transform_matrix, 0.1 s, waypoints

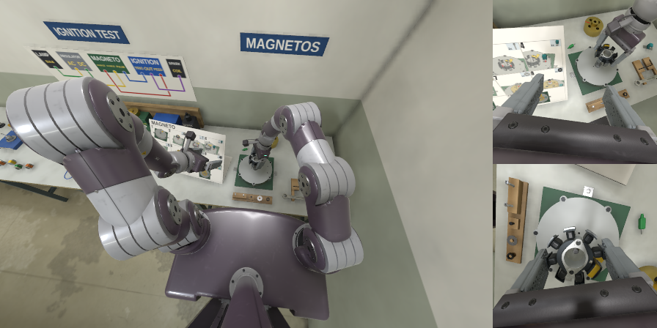R 467 8 936, -9 21 -97, 92 39 0, 82. L 348 201 1115, 60 -31 -73, -46 -89 0, 94. Base. Camera 9 9 1687, 49 6 -87, 11 -99 0
right matrix: -0.375 0.923 -0.091 0.467 0.899 0.386 0.208 0.008 0.227 -0.004 -0.974 0.936; gripper: 0.082
left matrix: 0.651 -0.459 0.605 0.348 -0.335 -0.888 -0.314 0.201 0.681 0.001 -0.732 1.115; gripper: 0.094
base: 0.000 0.000 0.000

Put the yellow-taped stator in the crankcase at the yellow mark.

right matrix: -0.370 0.924 -0.099 0.467 0.901 0.382 0.206 0.008 0.228 -0.013 -0.973 0.870; gripper: 0.072
left matrix: 0.650 -0.459 0.606 0.348 -0.336 -0.888 -0.313 0.201 0.682 0.000 -0.732 1.115
